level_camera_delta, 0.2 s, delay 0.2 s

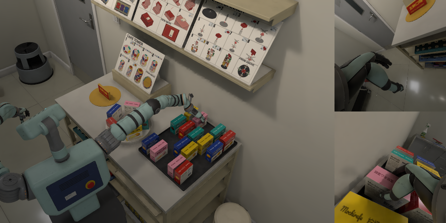R 229 1340 1331, 29 91 28, 69 0 -72, 39, tips 13 13 104, 17 65 105, 3 65 105. L -862 1256 1234, -2 100 2, 0 2 -100, 60, tips 12 -3 105, 17 -76 105, 4 -75 105. Base. Camera 1417, 1 69 72, 100 -1 0

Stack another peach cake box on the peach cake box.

R499468500500500500485t501518497i500487498m500493499 L500500500500500500501t500501500i500500500m500500500 B500500500
